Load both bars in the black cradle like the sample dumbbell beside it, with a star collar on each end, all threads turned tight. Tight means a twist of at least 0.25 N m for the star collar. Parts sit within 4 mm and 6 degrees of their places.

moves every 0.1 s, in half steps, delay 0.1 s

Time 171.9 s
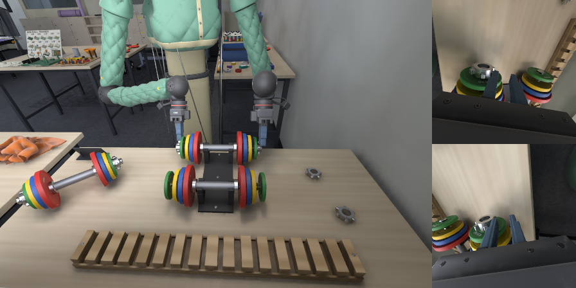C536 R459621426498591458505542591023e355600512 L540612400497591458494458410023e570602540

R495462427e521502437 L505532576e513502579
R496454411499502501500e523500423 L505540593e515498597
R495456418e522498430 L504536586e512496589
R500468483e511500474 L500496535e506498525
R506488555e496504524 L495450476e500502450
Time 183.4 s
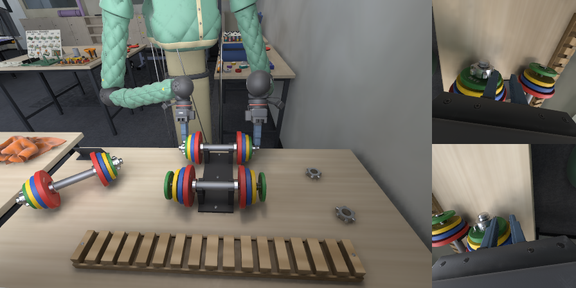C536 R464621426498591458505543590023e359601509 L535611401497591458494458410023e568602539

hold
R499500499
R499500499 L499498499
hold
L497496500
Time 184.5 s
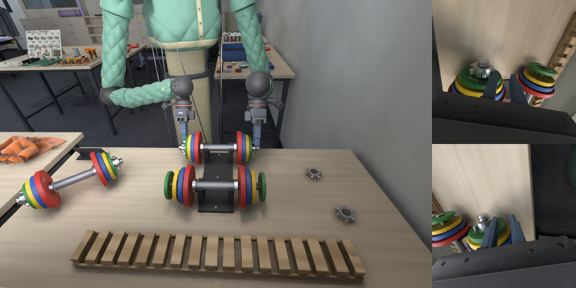C536 R464621426498591458505542590023e358601509 L535611400497591458494458410023e567602539

R500476459500502500500 L504522556
R499474458e516500457 L504518548
R499480463 L504512528
R498486473 L502494516
R498490487 L500476514503500500540e511496491
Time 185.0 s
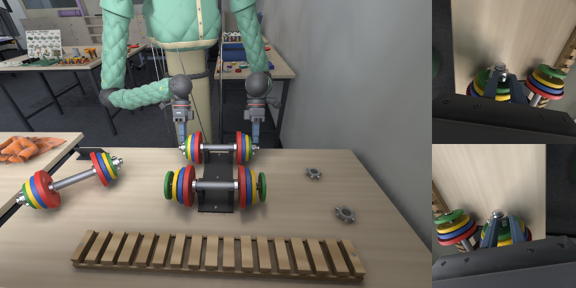C536 R464617416497591458506542591023e361601501 L535615410497590458495457410023e569603549

R499484501 L501456520514500500540e513494466
R499472513497500500540 L501442523527500498540e510492440
R501456523486500500540 L500440511530500498530
R502446530476500502540e501506531 L497448492528500499500
R503454544472500501523e516516573 L495470473528500499500
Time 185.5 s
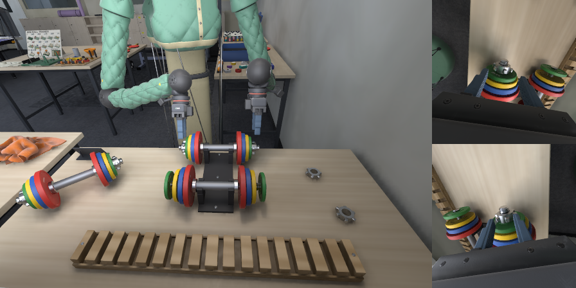C536 R464608419497586450505550586067e361601504 L536602412498597477495477403064e570601535

R503474549472500501500e522518601 L498498465528500496500
R501502545473500502500e501506586 L498530473530500498500e498484426
R501526531475500503500e479494551 L498556490531500499500e514480447
R499544499472500504500e471488522 L499572504532500498500e537474461
R498552468470500502500e478492506 L500576511530500498500e552468469
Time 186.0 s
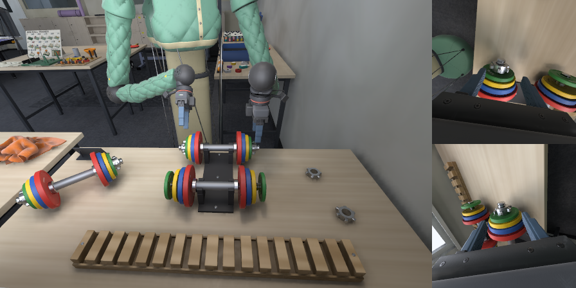C536 R464610427495570429504571570072e359602523 L535612407500600506494506400072e573596518

R497548445470500502500e502500518 L502568513517500500500e558470483
R496542438472500501500e519506524 L503558511e556472496
R496538441483500500500e535512527 L502542510e544478497
R496532452e537512513 L500524508e525486497
R496522466e521508495 L499508504
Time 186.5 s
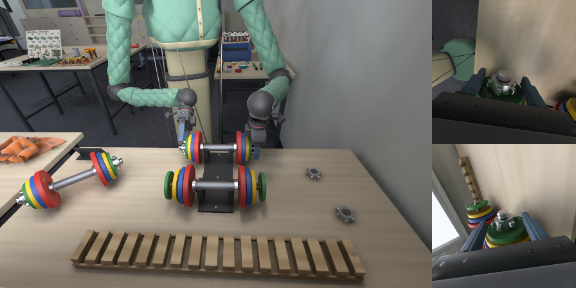C536 R463623411494556417503583556072e363603529 L536627410501599514494514401072e585590516

R497512477
hold
hold
R499498501
hold
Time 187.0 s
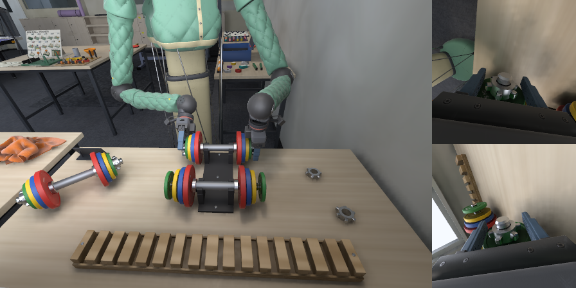C536 R463625408495556418504583556072e364604528 L536627410501599514494514401072e586589516

hold
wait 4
R499496501499500499460 L500498503500500500460
R499496501499500499460 L500498503500500500460
R499498501500500500460 L499496501500500500460
R499498501500500500460 L499496501500500500460
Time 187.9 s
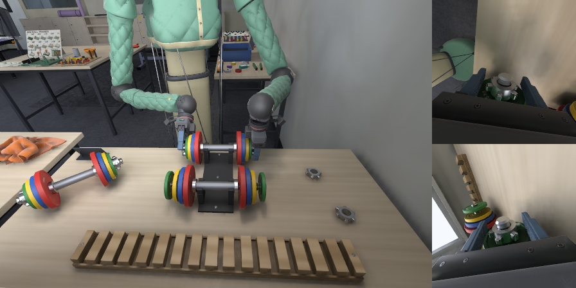C536 R463625408495556417504583556059e364604528 L536627410500599514494514401059e586589516

R499498501500500500490 L499496501500500500490
R499498501500500500490 L499496501500500500490
R499498501500500500490 L499496501500500500490
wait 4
R497500503514500500500 L499496499483500500500
R499502504530500498500 L498496496469500501500
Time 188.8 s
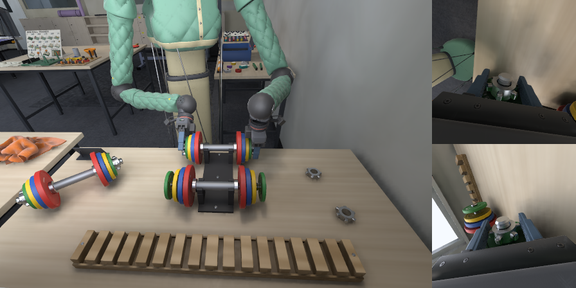C536 R463625408495562422504578562059e365604527 L536627409500600505494505400058e586590519

R499502507535500498500e520508467 L498496496463500501500
R499502507535500498500 L498496496463500501500
R499502507537500499500 L498496496463500504500
R499502507535500498500e532508467 L498496496465500502500e514500552
R499502507535500498500 L498494496463500501500
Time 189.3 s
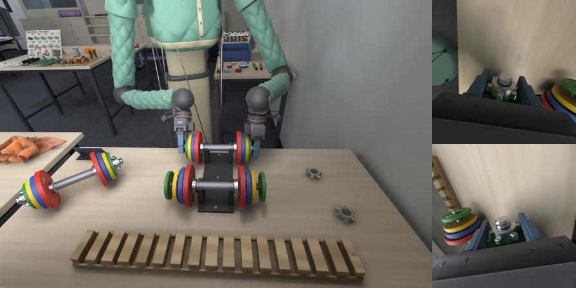C536 R463626410497583445505555583059e371606520 L536627407498597475494475403058e591591533

R497502506535502498500 L498494496462500502500
R499502507538502498500e539508462 L497494497462500502490
R499500507540500496500 L497494497463500501490
R499498507538500498500 L498494496462500502490
R499496507538500498490 L497492494462500502500
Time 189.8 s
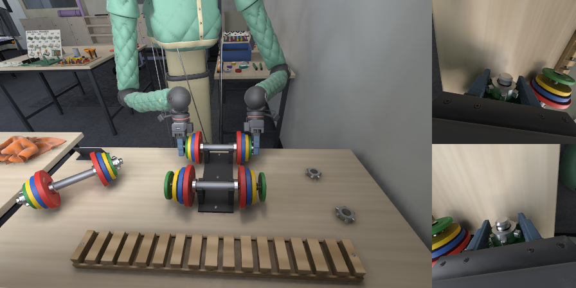C536 R463627412499598479506521598057e380608513 L536626405497581442495442419056e591592549

R499496507538500498490 L498492496460500501500e494504555
R499498499490500502490 L497498503508500500490e501498482
R498498496476500502490 L497500506523500499490
R496496502493500499490 L496498502506500500490
L497496503497500500490
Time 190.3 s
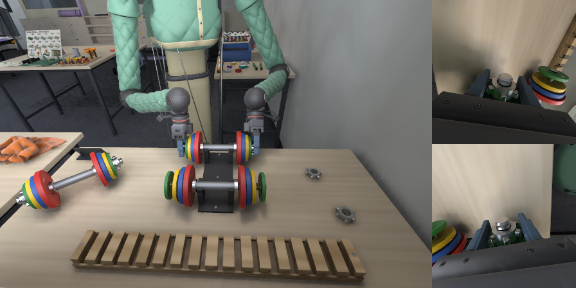C536 R463627412499598478506522597057e381608513 L536626405497582443495443418056e591592550

R500496503500500500500 L499496504497500500490
R500496503503500500500 L499496504497500500490
R500494503508500500500 L497494503492500500500
R499492504511500500500 L497492503489502500500
R500492503511500500500 L496492504489502500500
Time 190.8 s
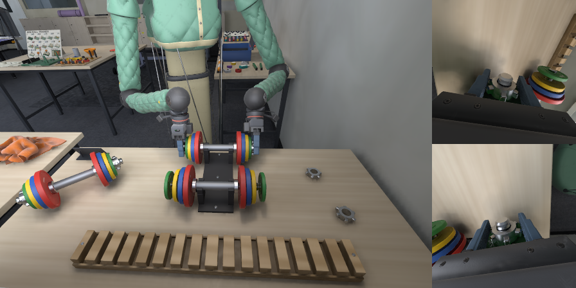C536 R463627412499598480506520598058e382608512 L536626405497580441495441420056e591592552

R499494501
hold
hold
R499498501500500500500 L499496501500500500500
hold
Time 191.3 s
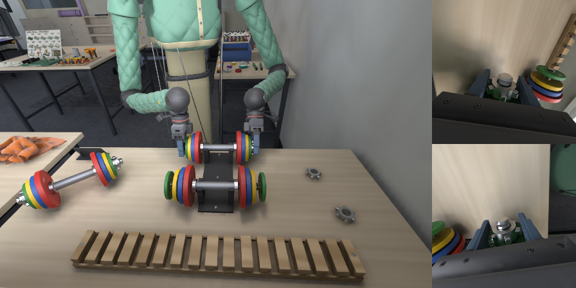C536 R463627412498598482506518598058e382608512 L536626405496580440496440420056e591592552

hold
hold
R499498501 L499498501
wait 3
R499498501500500500516 L499498501500500500518
hold
hold
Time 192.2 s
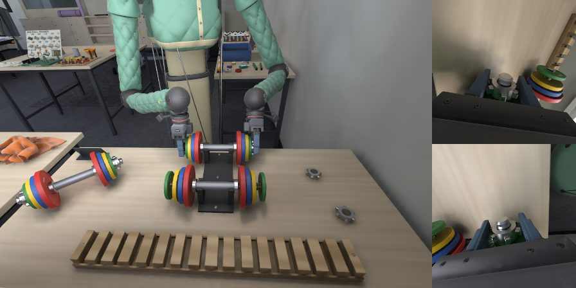C536 R463627412498598482506518598074e382608512 L536626405496580440496440420074e591592552

hold
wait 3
L497496500
R497498503504500498500 L497496500496500499500
L496496502
R496496502 L496496502497502500500
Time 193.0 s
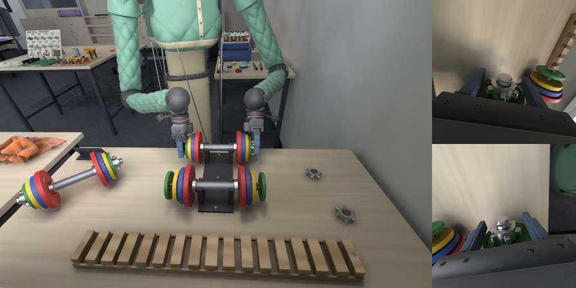C536 R463627412499599484506516599074e383608511 L535626405496579439495439421074e590593553

hold
hold
R499486504 L499486510
R499470504 L499472521
R499448507 L498458534
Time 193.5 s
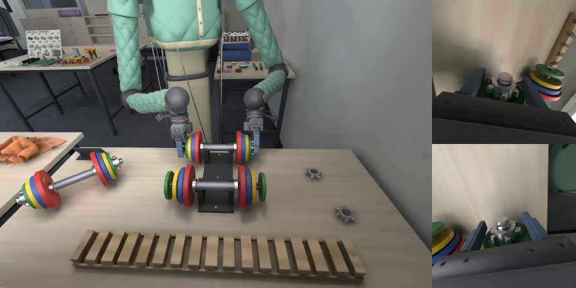C536 R463625413499599484506516599074e383608511 L535624406496578438495438422074e591592555

R499430513497496500500e505498477 L501446540500500497500e523486516
R503422511487484505500e482492464 L511446529500506492500
R511420505478470509500e466488451 L521450509501516484500
R531422499472460512500e470486436 L538456481501522479500
R552428494469458512500e484484424 L554462455502526474500
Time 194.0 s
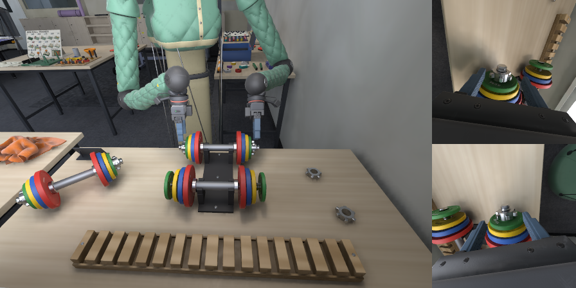C536 R466606415498596472489528595074e378606501 L539612412498579438484439422074e603585553

R575446488469456515500e499484417 L563466439502530469500
R590468484469454518500e512482415 L566470433502532469500
R597482482469454518500e520482417 L566472430502532469500
R601492483471454519500e526480420 L565470432501532467500
R604496483472454521500e535478420 L563468430501534467500
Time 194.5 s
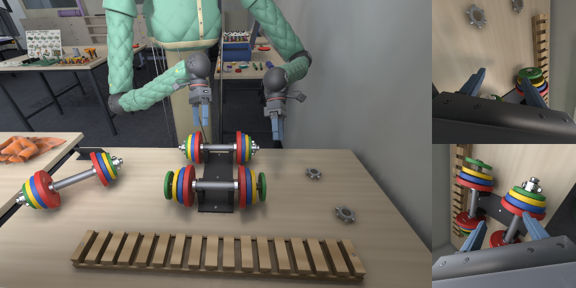C536 R489596410501583444446547569074e381601479 L558604394503580440446451432074e618570535

R601498483475454520500e540478423 L565468429501532467500
R604498483478454520500e546476422 L566470428501532467500
R606498482479454522500e550472424 L566470430501532467500
R603500482481456523500e555470428 L566470430502532469500
R603502485482456522500e558468431 L563470430502532469500
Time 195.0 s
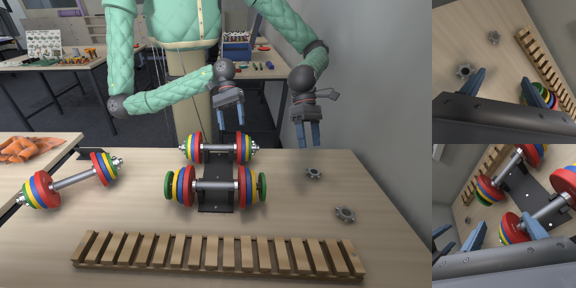C536 R518596405512570429414543528074e393594458 L576597374509578439415473454074e627555520

R606506485485454522500e560466431 L558470436501530470500
R604510483489454523500e562462435 L550476445499526475500
R603516482492454523500e562462440 L540480458499520480500
R601524480493454521500e562458443 L532480467501516484500
R597532479496454518500e561458445 L518486478500510489500
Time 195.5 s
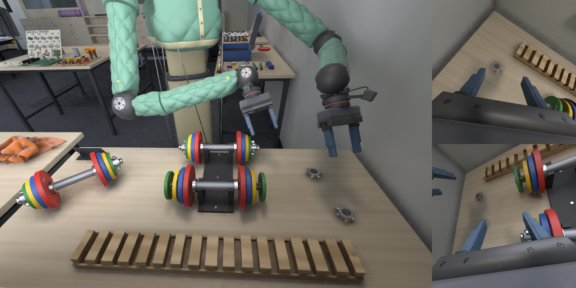C536 R547600400527565429404523484074e409584442 L591591358512577437403495476074e630546510

R593538478499454518500e560458449 L510490487498506493500
R593546478499454518500e562456455
R586550477500454517500e561454459
R583554477502452516500e561454462
R576560475503452514500e563454463
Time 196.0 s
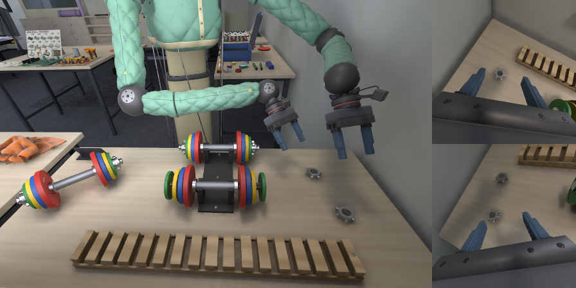C536 R572613393543570443417505444074e424572430 L593590355513576436402500480074e631545510

R565558479504458510500e560458472 L499496501
R553554479506462508500
R541544486504468507500
R529532489504476504500
R520520494501484501500
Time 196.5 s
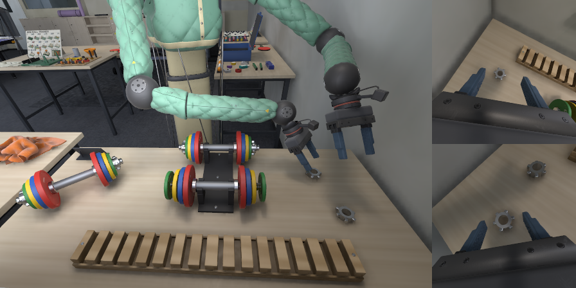C536 R589628387553576463443500418074e435563424 L594590355513576436402500480074e631545510

R508512497501490501500
R501504501
hold
hold
R499496501
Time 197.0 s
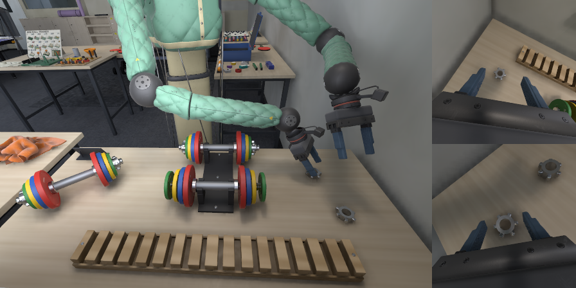C536 R590630386554577466447500415074e437562423 L594590355513576436402500480074e631545510

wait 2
R501504501
R503514500
R503524500499502499500
R501526501499504499500
R499522501
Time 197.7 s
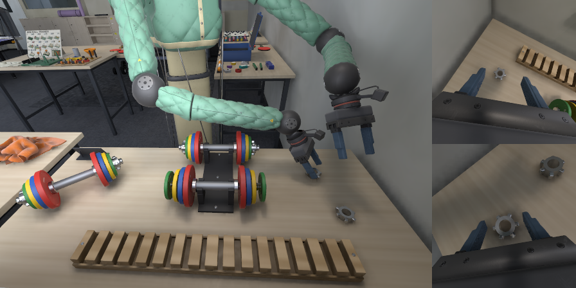C536 R591635386554577465446500416074e439564426 L594590355513576436402500480074e631545510

R497514500
R496506502
hold
hold
hold
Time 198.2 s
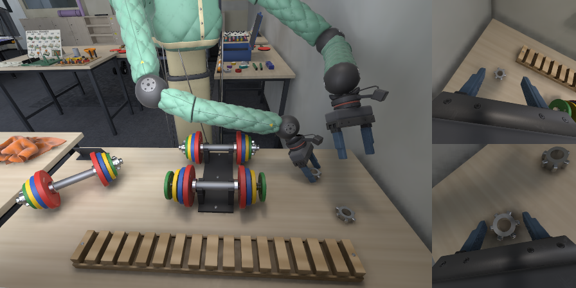C536 R591638386554576464445500416074e440565427 L594590355513576436402500480074e631545510

hold
hold
R499494501e517490497
hold
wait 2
R497496503500500500460
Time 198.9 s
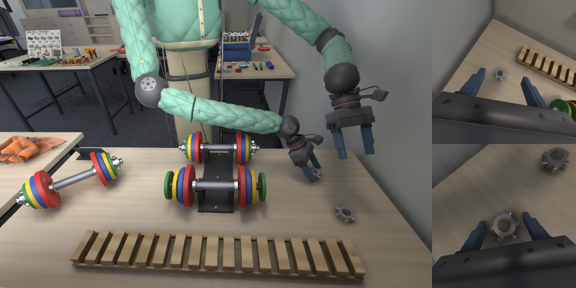C536 R591638386554576464445500416074e440564426 L594590355513576436402500480074e631545510

R497496503500500500460
R497496503500500500460
R499496501500500500460
R499496501500500500490
R499496501500500500490
R497496503500500500490
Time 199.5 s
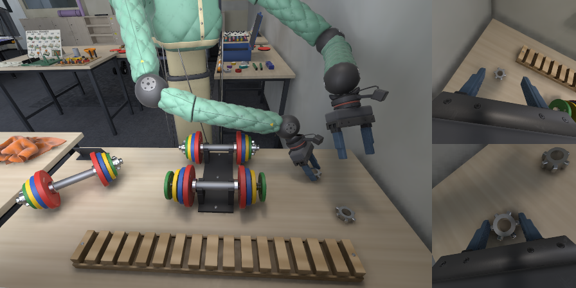C536 R591638386554577464445500417058e440564426 L594590355513576436402500480074e631545510

hold
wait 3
R499484501
R496468502501502499500
R493444502508508494500
R483426503514516488500
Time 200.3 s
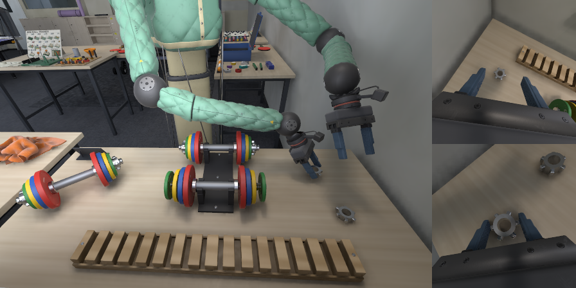C536 R591632386554577465443503418058e438564425 L594590355512576436402499480074e631545510

R462416502519520485500e459500488
R439416500522524482500e437506487
R422428498524526481500e424514496
R411442498525526480500e415522508 L496498502
R402454498525526480500e408526515 L499508499
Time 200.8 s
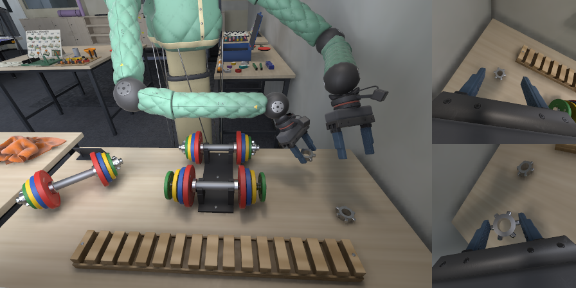C536 R571611386559574469428532439058e416568424 L593590355512576436402500480074e631545510

R400464498525526482500e409526521 L500522494
R398472497525526482500e410524525 L501546484
R395478497524526481500e407524531 L504566476
R397484498524524481500e410522536 L502582469
R395486497524526481500e412518538 L503588467
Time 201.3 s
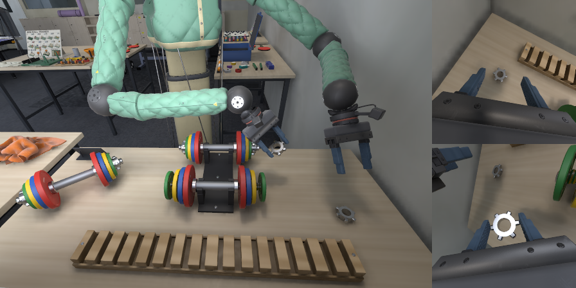C536 R546605385564571471424554465058e388575433 L595606350512576436402499480074e625551506

R395490497524526481500 L502586469501500499500
R394492499525526482500 L502582472
R395492497525524482500 L502568477
R395494497524524481500e416502547 L502556483
R394496499524526481500e415498549 L500536489
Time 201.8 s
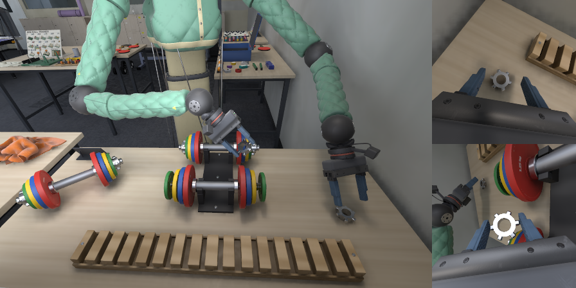C536 R517603383569566471430572499058e361578447 L596627342513577437402500480074e615558498

R395498497524526481500e421496549 L500518494
R394498496525526482500e422492550 L499508499
R392496497525526482500e422488550
R394496496524526481500e423484549
R394498496524526481500e426480549
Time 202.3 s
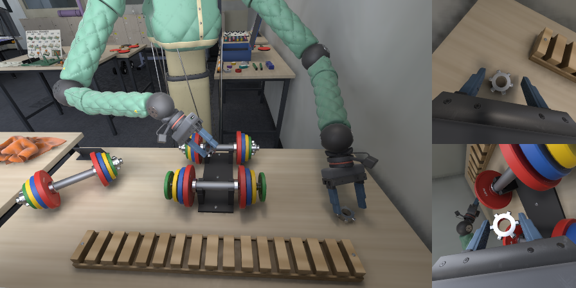C536 R487603382572561468448579532058e337575463 L596630341513576437402500480074e613559497

R395496497524526481500e430474547
R394498496525526482500e432470546
R394498496525526482500e433466544
R394496496524526481500e435462543
R398496497524526481500e439460538
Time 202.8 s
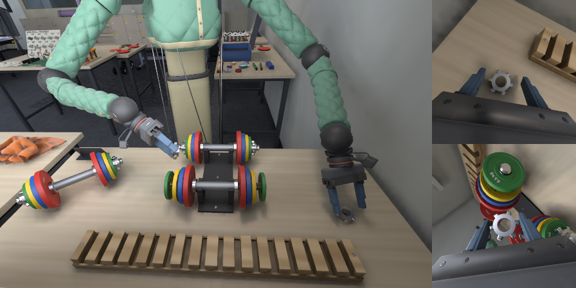C536 R455603380574556463476574563058e316566477 L596630341513576437402500480074e613559497

R398498497524526484500
R401498497524524484500
R412496497521522484500
R428496498515518487500
R443498499511514491500
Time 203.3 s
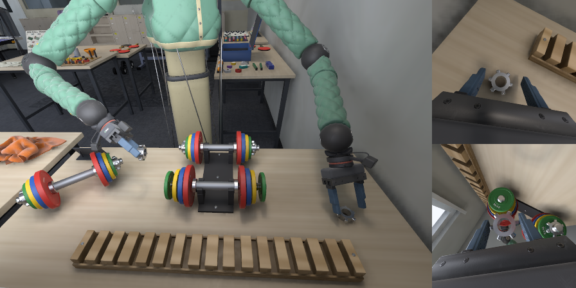C536 R431603379574553458500562579058e301553488 L595630341513576437402500480074e613559497

R465496500508510494500
R480496501506506497500
R492496503
hold
hold
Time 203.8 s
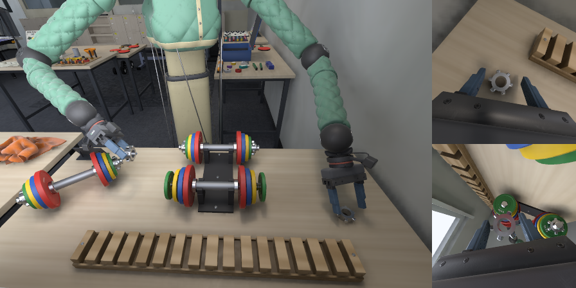C536 R427603379574553458505559581058e298549490 L595630341513576437402500480074e613559497

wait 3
R503496503 L504498504
hold
R503496503
hold
hold
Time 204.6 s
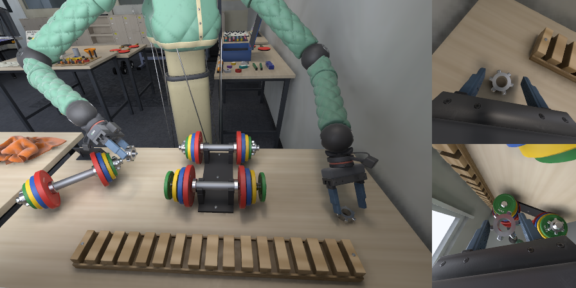C536 R427603379574553458505559581058e298550490 L596630341513576437402500480074e613559497

L501504501500502500500
L503514500500506500500
L503524500500510500500
L503528503500512500500
L500524503499510501500
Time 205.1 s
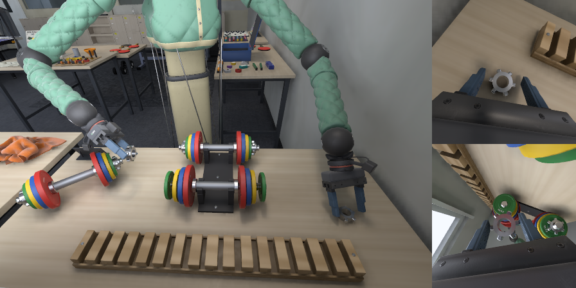C536 R427603379574553458505559581058e298550490 L596636341509577436401500487074e613559496

L500514503499508501500
R502496504 L500506503
hold
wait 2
L500496503500500500460
L500496503500500500460
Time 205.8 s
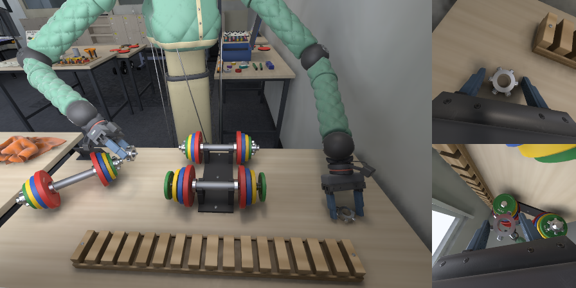C536 R427603379574553458505559581058e298550490 L596638341506576436400500490074e613559496

L503496503500500500460
L503498503500500500460
L501498501500500500490
L500498503500500500490
L500498503500500500490
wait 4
R507502498 L500486503
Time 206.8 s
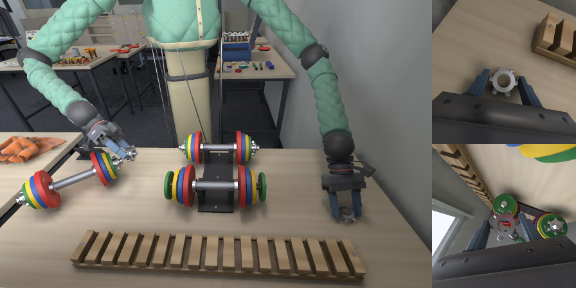C536 R427603379574553458505559581058e298550490 L596638341506576436400500490058e613559496

R517508491 L499472504501498501500
R531518482 L493466504510490510500e501484479
R542530476 L483468509519482518500
R553540468499500499500 L469474515529474525500
R558544462 L455484521535468530500
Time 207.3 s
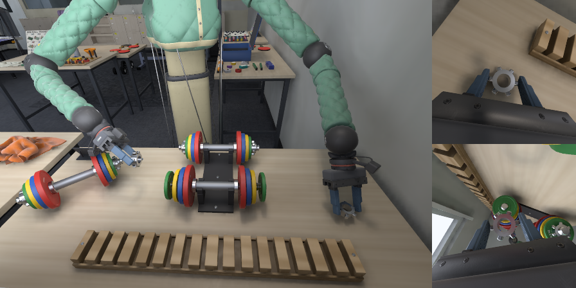C536 R436611373574552458505559581058e308561486 L592632342504585447403491477058e613556493

R558544462 L447488521536466532500
R551538466e567546461 L445490523536466532500
R543532475 L444492524538464533500
R535524481 L443490523538464533500
R522514488 L443492523536466532500
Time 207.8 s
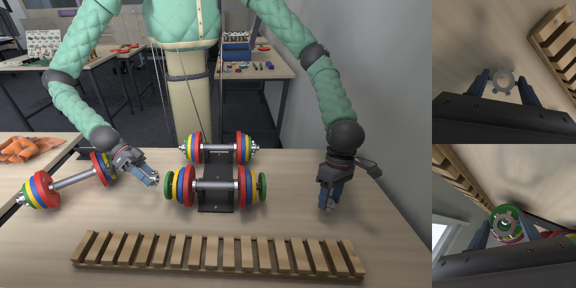C536 R449621364574552458505559581058e323573479 L579630347490597476420478445058e605558484

R514504494 L443490523536466532500
R506500500 L443488523538466533500e452504455
L444488521536466532500e454504459
R500496503 L441486519536464532500e451508462
L440486520538464533500e450510466
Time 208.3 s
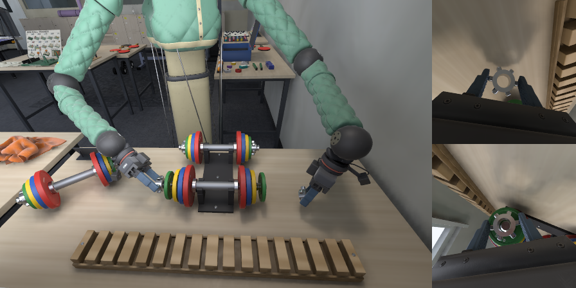C536 R451623362574552458505559581058e325574478 L561628353462592504453484413058e595560477

L441486519538466533500
L444486518535466533500
L448486517533468529500
L449486515532470527500
L461486512525476523500
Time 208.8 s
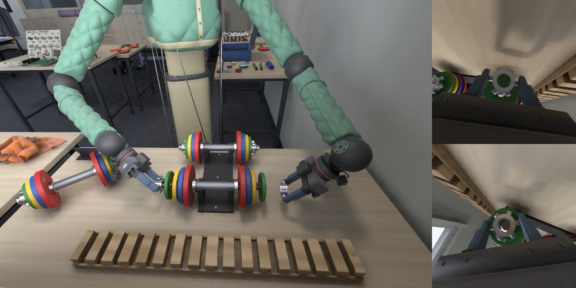C536 R451623362574552458505559581058e325574478 L547625357436575516482505402058e586566475

L469490509520480519500
L482492508513486512500
L489494506507492507500
L494494503
hold
